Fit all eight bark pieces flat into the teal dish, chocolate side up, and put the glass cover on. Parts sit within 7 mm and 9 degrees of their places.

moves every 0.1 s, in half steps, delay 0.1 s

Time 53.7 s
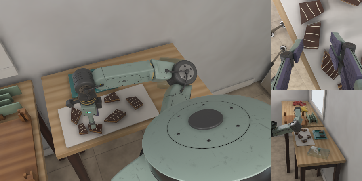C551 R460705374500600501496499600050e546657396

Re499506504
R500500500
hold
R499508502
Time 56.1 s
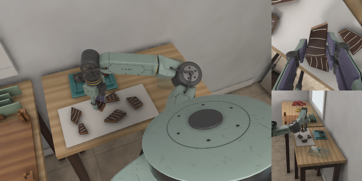C551 R463700403500600499550501587036e551654393

R514500640502572501500
R511506634502570499500
R512512630502568499500
R509520604504554499500
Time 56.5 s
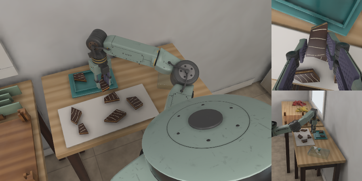C551 R466701431500600498586501550036e546654395

R506526568504536501500
R503524536502520501500
R500512515
hold
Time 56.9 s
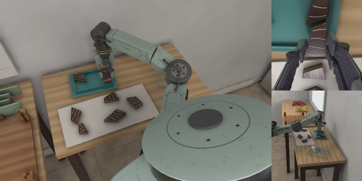C551 R468705444500600499596500529036e543656397

hold
hold
R498506499
R498512499500502500500
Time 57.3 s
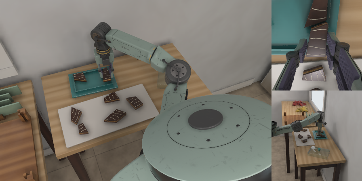C551 R467706444500600500596500529036e543656397

R499518498
R501522498
R500522500
R499518502
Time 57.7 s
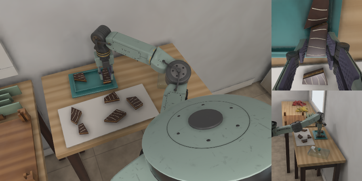C551 R467710444500600500596500528036e544658397

R500512500
R500508500
hold
hold
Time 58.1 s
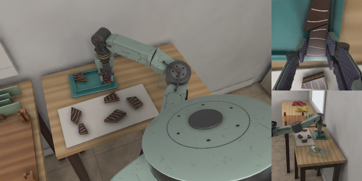C551 R467712444500600500596500528036e544659398

hold
R501500498500500500510
R500500500500500500509
hold
R500500500
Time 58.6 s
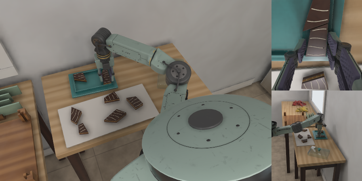C551 R467712444500600500596500528045e544659398

R501490498
R502470494500498500500
R506454469500492500500
R516446426500480500500e540492484
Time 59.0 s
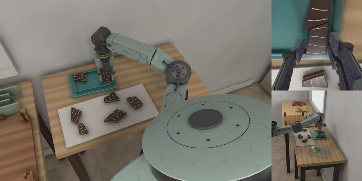C551 R467708443500600500596500529045e545656396

R523462392500472500537e559506483
R527488377500468500500e566508478
R525512393498472499500
R517526430498480499500
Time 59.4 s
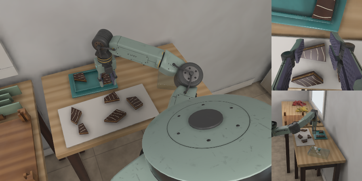C551 R472702421500600501588500548054e558657392

R507526465498490499500
R502516486
hold
hold
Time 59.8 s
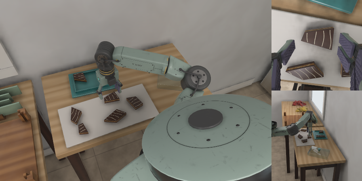C551 R474706414500600501585500553082e560658391

R499514502
R499528502
R500534500
R501528498
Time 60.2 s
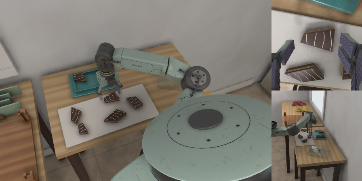C551 R473710415500600500585500553082e560660392

R500520500
R499512502500500500484
hold
hold
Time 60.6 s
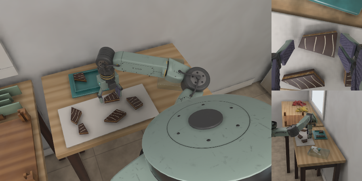C551 R474714414500600500585500553081e561662392

hold
hold
hold
R500496500
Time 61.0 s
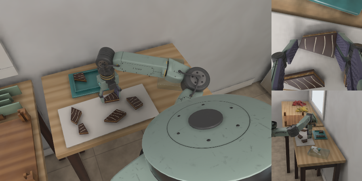C551 R474713414500600500585500553068e561661392

R500480500
R497462503500496500497
R477450525500472500500
R455450552500444500500
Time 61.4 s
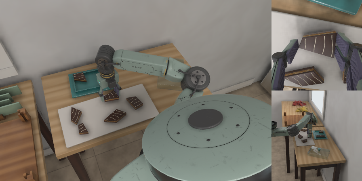C551 R473708415500600500583500556067e558659393

R435462571500422500500
R429476580500412500500
R426490583500408500500
R425498585502408501500
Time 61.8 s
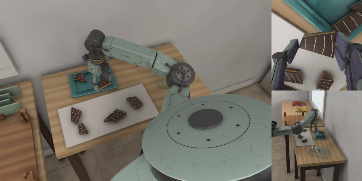C551 R460701430500600499541501591067e539663400

R426508583502410501500
R437518572504420501500
R455524552504444501500
R475526532504466501500
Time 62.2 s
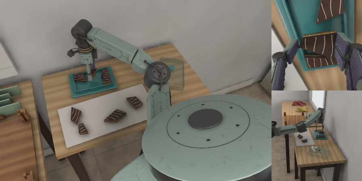C551 R446703446500600499481501598067e520667404

R488520515502484501500
hold
hold
hold
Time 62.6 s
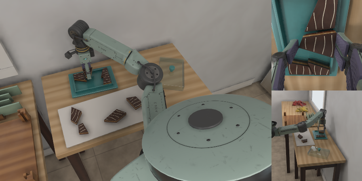C551 R443706449500600499471501596067e518668404

hold
hold
R500512500
R500524500
R499528502500502500500
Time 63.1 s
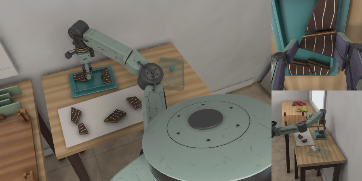C551 R443708449500600500471500596067e519669404

R499524502
R500516500
R500508500
R500502500
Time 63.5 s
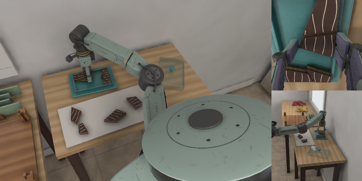C551 R443712449500600500472500596067e519671405

hold
hold
R502500501500500500510
hold
R500500500
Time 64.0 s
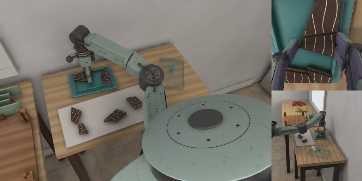C551 R443712449500600500472500596069e520671405

hold
hold
hold
R502490499
R507474496500502500500
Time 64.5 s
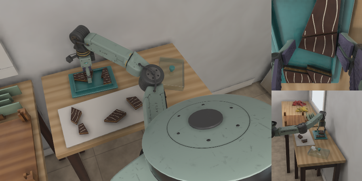C551 R443712449500600500472500596077e519671405

R528460481500516500500
R561458459500534500500
R591462440500550500479
R610470430500560500500
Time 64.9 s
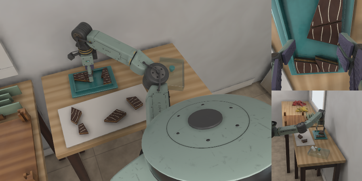C551 R452705443500600500487500599077e533666403

R616480424498564499500
R614490423498564499500
R617496422498566499500
R614500423498564499500
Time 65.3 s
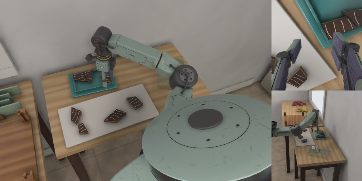C551 R475701428500600502532499595056e560662393

R614506423496564499500
R609512428496560499500e604502422
R588518441496550499500
R556522461498532499500
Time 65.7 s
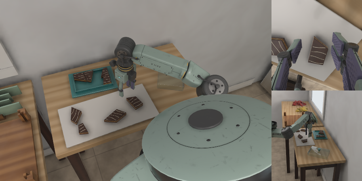C551 R498702412500600501569499572056e581662377

R530520479498518499500
R513510491
hold
hold
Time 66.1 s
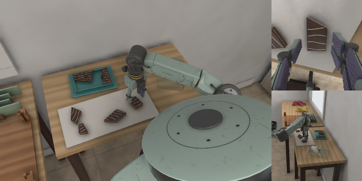C551 R504705408500600500577500563056e585663374

hold
R499514502
R499526502
R498530499
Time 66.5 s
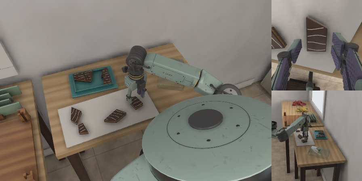C551 R504708409500600500577500564056e586664374

R498526499
R500520500
R500510500500500500483
R500504500
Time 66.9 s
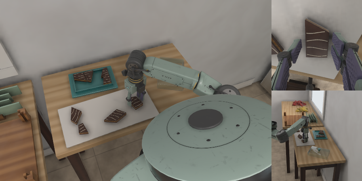C551 R504712409500600500577500564056e586666374

R500502500
hold
hold
hold
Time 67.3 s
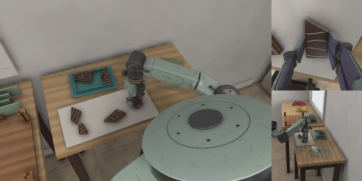C551 R504712409500600500577500564042e586666374

R500496500
R500480500500500500497
R493460502500502500500
R456450517500506500500
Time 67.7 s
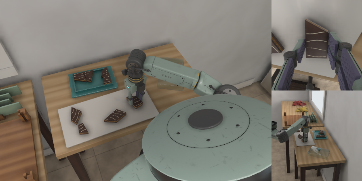C551 R503708409500600500577500563042e585664374

R413454532500512500500
R383468543500518500500
R371478548500520500500
R366486551500520500500
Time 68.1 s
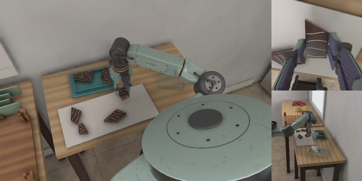C551 R482701417501600499584500554042e565655387

R362492552502520501500
R360498551501520502500
R362502550501520502500
R371510548504520501500
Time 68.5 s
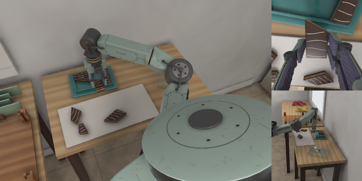C551 R453700428501600498591500542042e536653397

R382518545504518501500
R412524534501512502500
R451526522501508502500
R480518511
